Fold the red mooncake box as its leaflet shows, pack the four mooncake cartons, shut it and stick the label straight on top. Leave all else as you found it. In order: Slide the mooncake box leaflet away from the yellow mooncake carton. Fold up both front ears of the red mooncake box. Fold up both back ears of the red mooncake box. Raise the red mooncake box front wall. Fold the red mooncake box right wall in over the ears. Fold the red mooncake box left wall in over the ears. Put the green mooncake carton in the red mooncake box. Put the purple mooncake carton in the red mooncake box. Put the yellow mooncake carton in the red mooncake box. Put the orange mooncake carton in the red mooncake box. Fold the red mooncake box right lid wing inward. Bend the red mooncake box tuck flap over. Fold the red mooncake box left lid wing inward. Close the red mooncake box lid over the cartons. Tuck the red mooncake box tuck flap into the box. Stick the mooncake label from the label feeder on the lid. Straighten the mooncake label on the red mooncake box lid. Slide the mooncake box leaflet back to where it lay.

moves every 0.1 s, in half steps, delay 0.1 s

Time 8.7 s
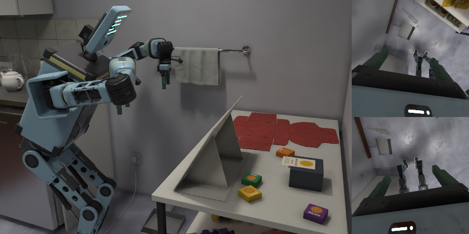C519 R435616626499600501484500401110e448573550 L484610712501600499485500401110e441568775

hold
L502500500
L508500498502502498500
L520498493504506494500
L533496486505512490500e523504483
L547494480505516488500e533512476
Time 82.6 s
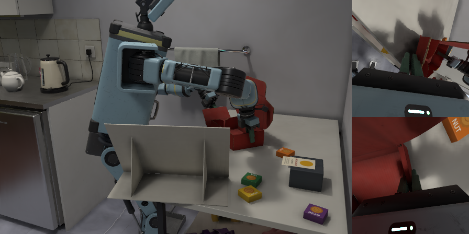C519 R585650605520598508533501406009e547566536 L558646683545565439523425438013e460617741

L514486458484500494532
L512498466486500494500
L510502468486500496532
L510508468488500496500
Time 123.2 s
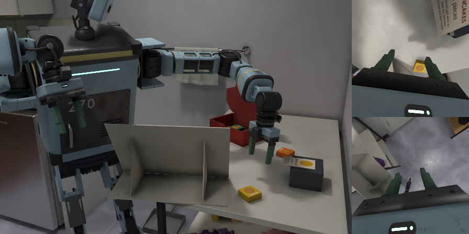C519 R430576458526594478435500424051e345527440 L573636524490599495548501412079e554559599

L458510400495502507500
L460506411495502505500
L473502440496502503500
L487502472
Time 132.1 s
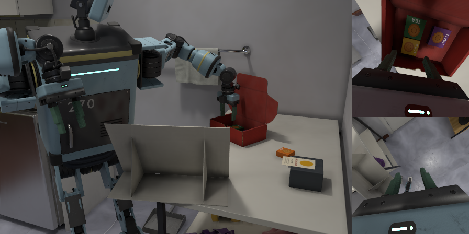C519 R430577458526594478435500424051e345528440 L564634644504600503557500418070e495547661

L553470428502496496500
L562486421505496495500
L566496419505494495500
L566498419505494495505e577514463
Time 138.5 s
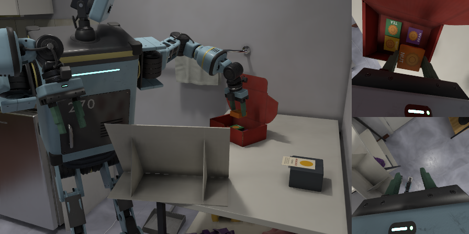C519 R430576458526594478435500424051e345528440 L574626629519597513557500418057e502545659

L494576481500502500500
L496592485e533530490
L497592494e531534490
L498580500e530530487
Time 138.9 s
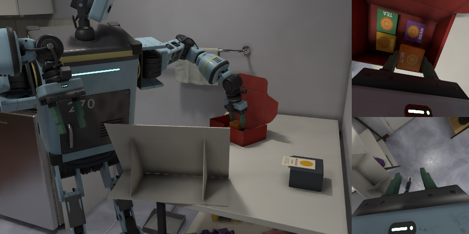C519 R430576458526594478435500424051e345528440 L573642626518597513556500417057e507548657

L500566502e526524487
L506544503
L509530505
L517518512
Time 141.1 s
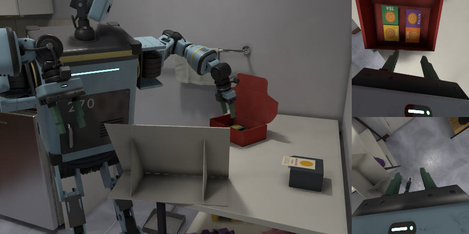C519 R430576458526594478435500424051e345527440 L561625622522597507540498408058e493542661

L498500500
L500500500500500502496
hold
hold
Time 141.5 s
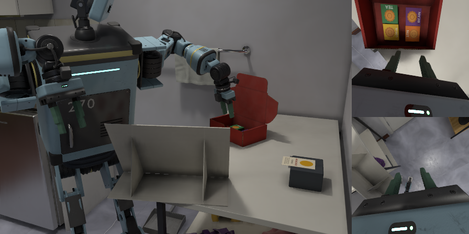C519 R430576458526594478435500424051e345528440 L560625622521597507539498408050e492542662

B500501501
B499503506
B499506516
B498510528
B497514539
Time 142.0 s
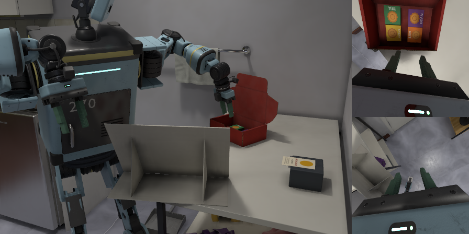C519 R433576459526594479437500422051e349528440 L559625625521597508541498409050e491542664

B496518549
B495521558
B495524566
B494525571
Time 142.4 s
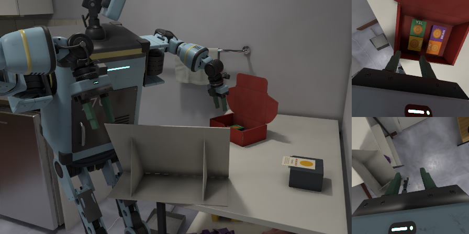C519 R452576468529594483449500414051e371528437 L554625651520597511553498416050e480542679

B493527576
B493528578
B493528578
B493528577
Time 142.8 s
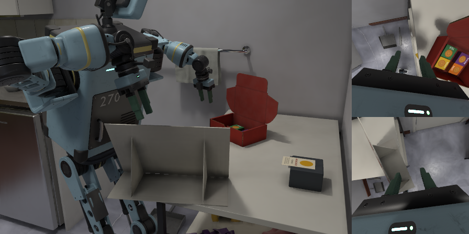C519 R479576488532594489469500405051e407528439 L537625688517597515571498430050e459542699

B493527574
B494525570
B495522562
B496519554
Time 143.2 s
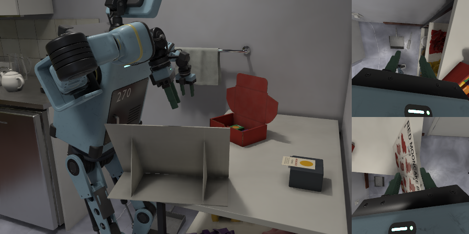C519 R501576513533594497491500400051e442527449 L513625722513597518585498447050e434542715

B496516545
B497513535
B498509524
B500504512
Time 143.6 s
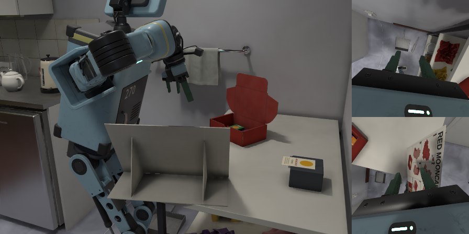C519 R511576531534594501505500400051e462527459 L494625739511597520591498460050e417542721

B501502507
B502503511
B504507522
B507511534
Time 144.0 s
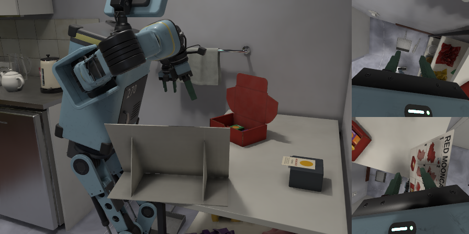C519 R514576534534594503508500400051e467527462 L490625742510597520593498463050e413542722

B509514545
B511517555
B512519562
B513521569
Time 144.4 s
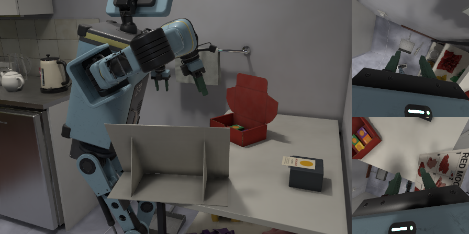C519 R525576550533594507521500402051e488528472 L475625753507597521597498475050e402542723

B513523574
B514524576
B515525578
B515525579
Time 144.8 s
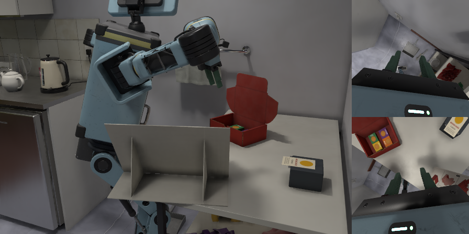C519 R540576580531594514542500409051e520528495 L447625767503597522600498496050e382542722

B514524578
B513523574
B512521568
B511519561
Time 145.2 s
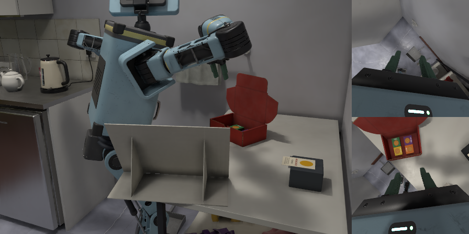C519 R548576614526594520562500421051e549527527 L414625775497597522598498520050e361542716

B511516554
B509513545
B507510535
B504507523
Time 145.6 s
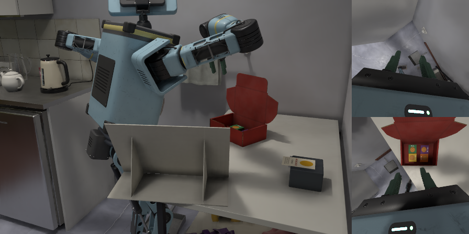C519 R549576639523594524574500432051e564527554 L391625775494597521593498535050e348542708

B502504512
hold
hold
hold
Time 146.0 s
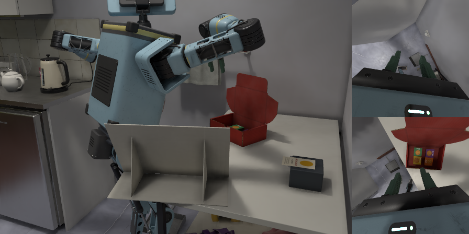C519 R548576646522594526577500436051e567527561 L384625775493597521592498540050e344542706

hold
hold
E498500
E486500
E465501
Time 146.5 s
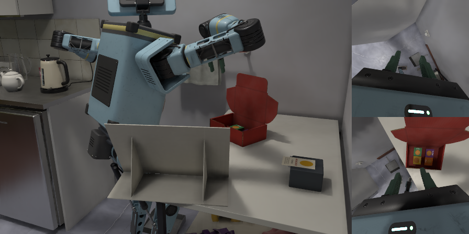C519 R548576646522594526577500436051e567528561 L384625774493597521592498540050e345542706

E437503
E408505
E382506
E360507
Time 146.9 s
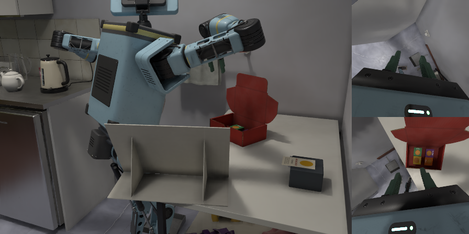C519 R548576646522594526577500436051e567528561 L384625774493597521592498540050e345542706

E344508
E333508
E329508
E332508
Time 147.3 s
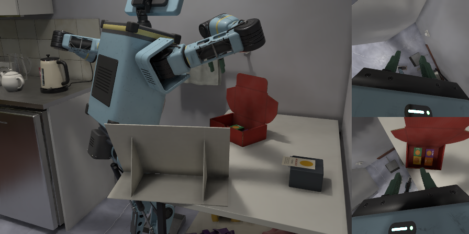C519 R548576646522594526577500436051e567528561 L384625774493597521592498540050e345542706

E342508
E357507
E377506
E403505
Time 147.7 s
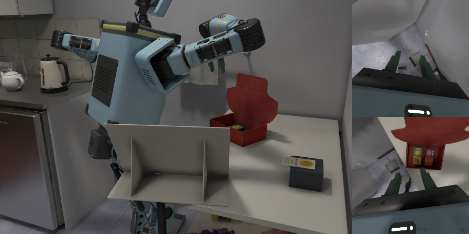C519 R548576646522594526577500436051e567527561 L384625774493597521592498540050e345542706

E433503
hold
hold
hold
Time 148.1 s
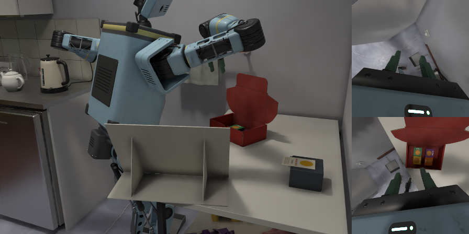C519 R548576646522594526577500436051e567527561 L384625774493597521592498540050e345542706

hold
hold
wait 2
R512500505502494500500 L537512501501516498500
R525500509504486499500 L577526502501532498500
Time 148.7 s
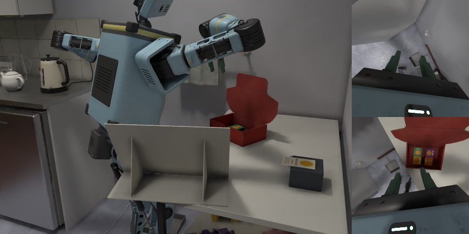C519 R548576646522594526577500436051e567528561 L384625774493597521592498540050e345542706

R531502509504484501500 L593528503501538498500e515520554
R528502506504484501500 L591522501501536498500e514522552
R527502500504484499500 L590516497503538495500
R526500496506484499500 L587514494503538495500
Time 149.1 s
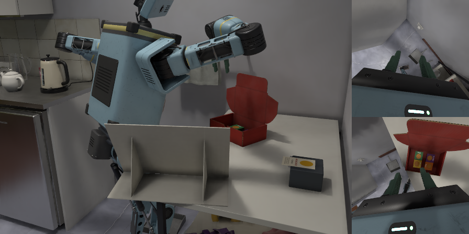C519 R554577647518593531583502445051e567531557 L402631775500597523599496515050e347546717

R525504492504484501500 L588508489501538496500
R526504490504486499500 L587500487501538498500e524514548
R526504488504486499500 L587494484503538497500
R523504482504484499500 L584490482503536495500
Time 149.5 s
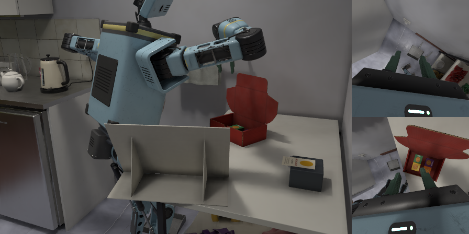C519 R559577646515592536589503455051e567535551 L421632773510597524599493487050e352548728

R522504478504484501500 L584484480501536496500
R524506478504484501500 L583482476501538496500
R523508476504484499500 L584478472501538496500
R522506472506484499500 L583472470501538496500e537518543
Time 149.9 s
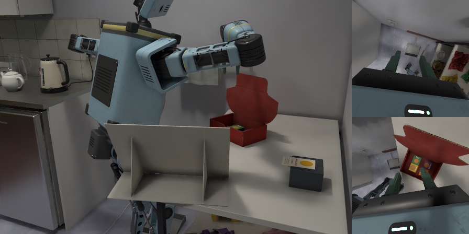C519 R564578642510591541594505466051e564540544 L439629768519596521591491460050e359550738

R522506470506486501500 L580466467501536498500
R522508470504486501500 L580462465503536497500
R524510470504484501500 L581460460503538495500
R523510468504484499500 L581458458501538496500
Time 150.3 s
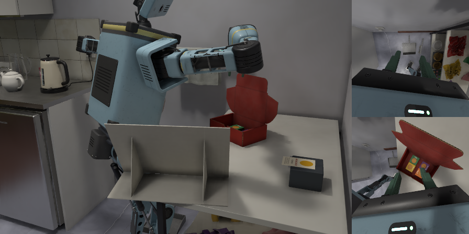C519 R569579636506589545597505477051e561544535 L457622761526595517576490436050e367553747

R523510466504484499500 L582456456501538496500
R523510466504484501500 L582452454501538498500
R523510466504484501500 L579450451501536498500
R525512465504484499500 L578448449501536496500
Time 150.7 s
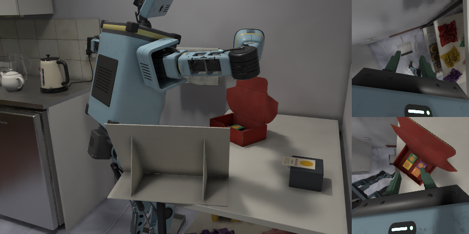C519 R574581629500587549599506489051e556548529 L474612752532594510555490417050e380554758

R525512465504484499500 L580446446501538496500
R523512466504484501500 L579444444501538496500
R525514467504486501500 L579446442501536496500e600486530
R525516467502486501500 L576446439501536498500
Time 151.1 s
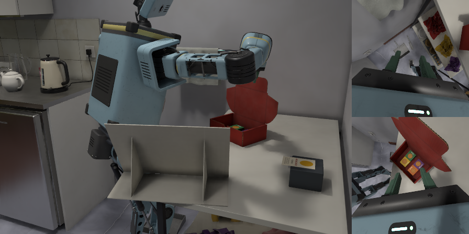C519 R580583622494585552600506502051e553550524 L491601740536593501529490405050e399555766

R525516467502484500500 L576446439503534497500
R526516471504484499500 L575448437501534496500
R528518473504484501500 L575450437501536496500
R529518475504484501500 L575450437501534496500
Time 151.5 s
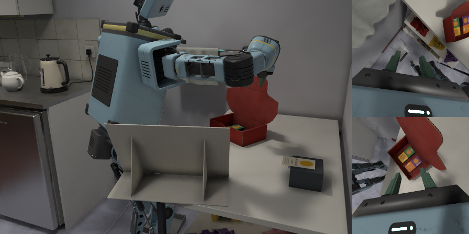C519 R586587615488584553599505513051e551552522 L507589727538592493503491400050e422551770

R529518477504484501500e503498503 L577454433501534496500e602474486
R530518480504484499500 L577458433501534498500e602470478
R533518482504484499500 L578460430503534497500
R533524484504484501500 L578466430501534496500
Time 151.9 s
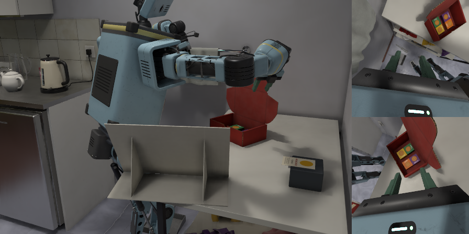C519 R592590610482582554597504525051e552552523 L524579713537592485477493403050e444545768

R537522489506486501500 L580470430501534496500
R535522494504486501500 L580476430501534496500
R536522496504484499500 L582484429501534496500e588488446
R537524499504484499500 L582492429501532496500e583492441
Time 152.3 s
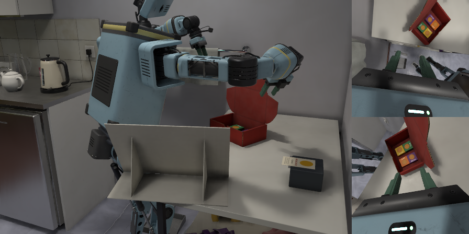C519 R600595608475580555593504536051e556554527 L541572697534591477453495412050e466542759

R538524503504486499500 L582498431503532495500e583498433
R537522508504486499500 L582504431503532495500e578504428
R538522512504488499500 L583516433501530496500e573510425
R536522514502488501500 L582524437501528496500e569514420
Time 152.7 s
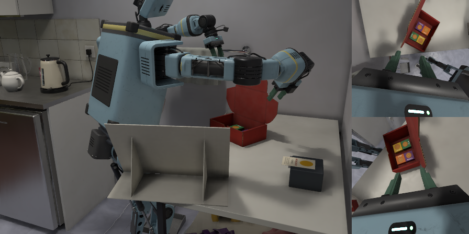C519 R608600608470578555588501547051e561555535 L559571682529591470433497426050e484541744

R535522516502488501500 L579532442501526498500e561518418
R530518515502490500500 L570532448501524498500e551516420
R519514510502494500500 L546524469501516498500
R509504504 L522512487
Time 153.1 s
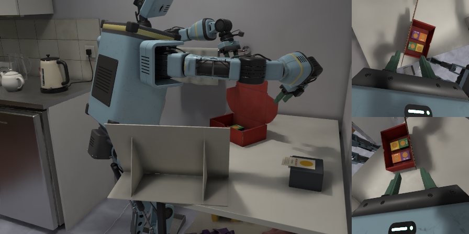C519 R616604612464577554584501555051e567557547 L575577669524591466419499441050e498544727

R502498501 L506502499
L500502500500500498500
hold
hold
